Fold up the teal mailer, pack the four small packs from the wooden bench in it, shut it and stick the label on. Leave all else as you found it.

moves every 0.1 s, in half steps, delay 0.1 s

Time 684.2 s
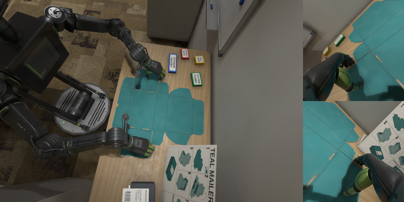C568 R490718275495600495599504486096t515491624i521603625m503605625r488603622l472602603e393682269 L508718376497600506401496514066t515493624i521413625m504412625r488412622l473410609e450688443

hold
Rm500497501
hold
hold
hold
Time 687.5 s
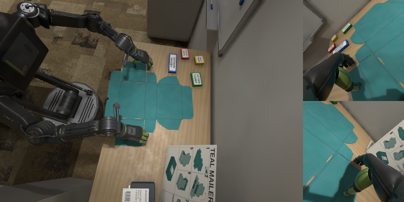C568 R482715289495600495600505497096t515491624i521603625m504603625r488603622l472602603e385677283 L490716392495600506400495503066t515494624i521412625m504412625r488412622l473410609e418684447

R491512504 L491514496
R495504503
R496500501
L498502500i500501500
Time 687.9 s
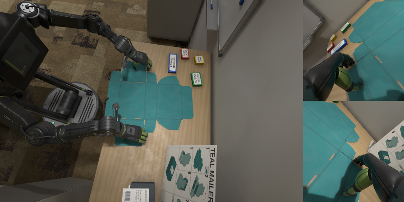C568 R481717290495600495600504497096t515491624i521603625m504603625r488603622l472602603e384679282 L489718392496600505400496503067t515494624i521412625m504412625r488412622l473410609e417686447

R498500500
Li500501500
R498502502 L498504500
R497504507 L498506500i500502500
R490504508m500500501 L492506502500502502500
R479504509500502502500 L486506503
R469504509500504502500m501498501 L481506506500504502500
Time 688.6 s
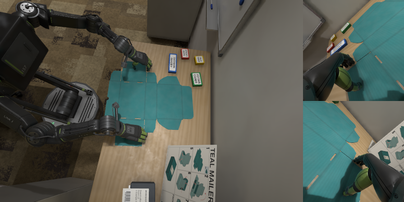C568 R480718291496600495600504497096t515491624i521603625m503605625r488603622l472602603e382680281 L488718392497600505400496504067t515494624i521412625m504412625r488412622l473410609e417687448

R461504511498504502500m501496501 L475506510500504502500m500501500
R454504512501506504500m501495501 L474506512501506504500i500503501
R450502513501506504500 L472506512501506504500
R448504514501506504500i501499501m501494501 L472506514501506504500m500501500
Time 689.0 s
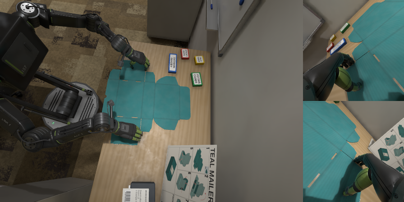C568 R473718293496600495600503493096t515491624i521603625m504606625r488603622l472602603e378683276 L485718393497600505400497507067t515494624i521411625m504412625r488412622l473410609e415688451

R450504513501506504500e472508474 L472506512501506504500i499505500
R454504512501506504500m500495501 L474506512501506504500i499506500e491500525
R457504511501506504500 L475506510501506504500i500507500
R467504509 L481506508501504504500
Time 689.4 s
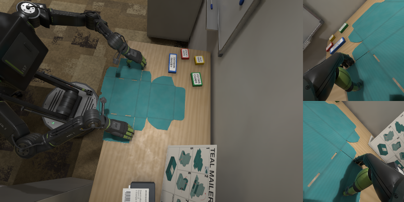C568 R462718296496600495599503488096t515491624i521603625m504603626r488603622l472602603e370686269 L479718396497600505401497512067t515494624i520411625m504413625r488412622l473410609e413689458

R479504505501502504500 L487506505
R488504503
Rm500496500 L495506503
Ri500498500
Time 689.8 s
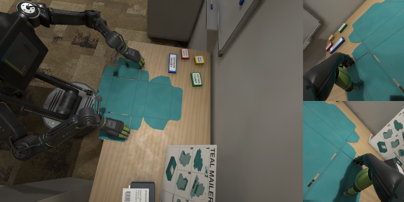C568 R458718297496600496599503486096t515491624i521603625m504603626r488603622l472602603e369686268 L477718396497600505401497514066t515494624i521412625m504413625r488412622l473410609e413689459

Li500506500
hold
hold
Rm500498501 Li500505501
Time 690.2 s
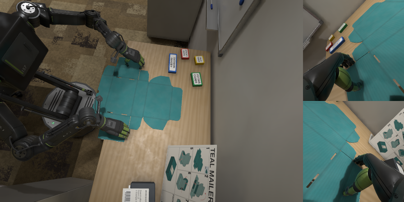C568 R458718297496600496599504486096t515491624i521602625m504602625r488603622l472602603e369686268 L477718396497600505401496514066t515494624i521414625m504413625r488412622l473410609e412689459

Li500504501
R496502501i499499501 L495506503
R494502501i499498501 L493504504
L491502504
R494498501 L493500504
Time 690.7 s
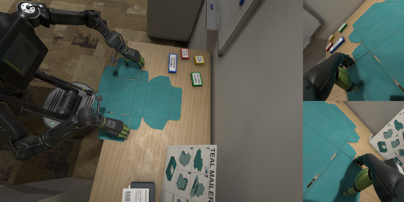C568 R458718297495600496599504486095t515491624i521601626m504603625r488603622l472602603e369686268 L477718396497600505401496514066t515494624i521414626m504413625r488412622l473410609e412689459

R500480510 L504482507
R509460523 L517460513500502502500t500499500i500502500r500501500
R510460545500498500500i500502500m500501500 L529460504500510498500i500498499
R503478571500492498500i501503499m500502499 L539476489499524496500r500502500l500501500
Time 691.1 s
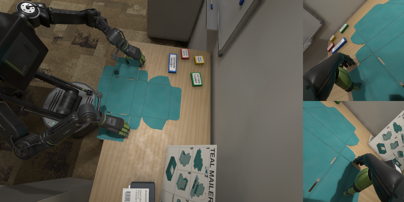C568 R459712302495600496599505487094t515491624i520601626m504600626r488603622l472602603e373684271 L480712398497600505402496517064t515493624i521416626m504413625r488412622l473410609e414686458

R493492606502482498500 L548488477496548493500t500499500m500501500r500501500
R479498638505474497500 L557492469495572487500t500499500m500502500r500501500l500501500
R471498656505470495500m500501500e531514546 L547494471492582483500t500499500r500501500
R467496657505468495500i500504499e532512552 L533492481489582480500
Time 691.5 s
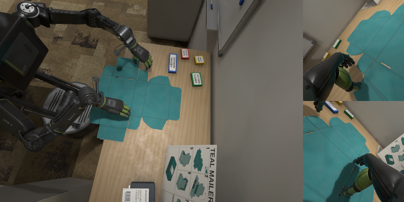C568 R456711330498600497600502505094t515491624i521599626m504602625r488603622l472602603e379687280 L492711392506600502421503561063t515492624i521414625m504414625r488414622l473412609e416684455

R471496629505472497500e527510549 L513492493479574468500
R477500591503480497500 L496494501466562456500i500501500l500501500
R486508548503490497500 L488496509461552453500t500499500
R493516516502496500500 L486496511459550454500
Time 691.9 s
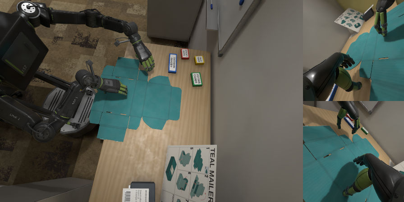C568 R452711351501600499598500520096t515491624i521603625m504603625r488603622l472602603e383688287 L494710390526594478459531586063t515492624i521415625m504415625r488414622l473413609e413688459

R498526498 L488496511459550454500
R499534496 L490498508459548456500t500499500m500501500r500501500
R498524498500500492500 L492498508464544459500
R494506499498500480500 L491498506469540464500
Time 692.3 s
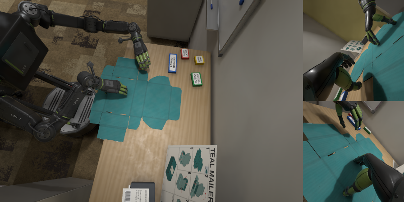C568 R451718352503600500598497521096t515491624i521603625m504603625r488603622l472602603e381692288 L492709391539567437511564576061t515491624i521415625m504415625r488415622l473413609e407700456

R489498498495500468500 L492496502478528476500
R485496499492500457500
R484496500494500454500
R486496501495500460500
